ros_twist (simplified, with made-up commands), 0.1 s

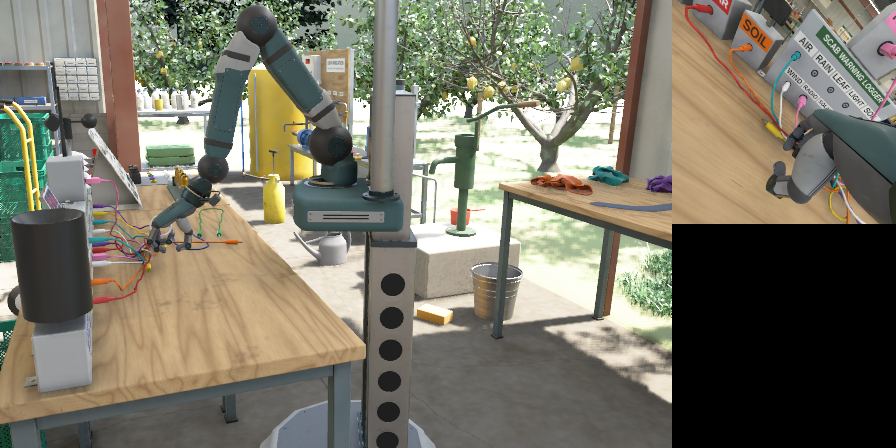R 455 136 31, 0 0 -100, 96 29 0, 11, tips 17 28 107, 17 65 108, 6 44 74. Base. Camera 65 1558 482, -1 -97 -25, -100 1 1

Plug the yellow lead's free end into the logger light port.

twist: {linear: {x: -0.011, y: 0.077, z: -0.033}, angular: {x: 0.00, y: 0.00, z: 0.18}}
gripper: {position: 0.011}
thumb: {thumb_x: 0.000, thumb_y: 0.000, thumb_z: 0.000}
index: {index_x: 0.000, index_y: 0.000, index_z: 0.000}
middle: {middle_x: 0.000, middle_y: 0.000, middle_z: 0.000}
cmd_vel: {linear: {x: 0.000, y: 0.000}, angular: {z: 0.00}}
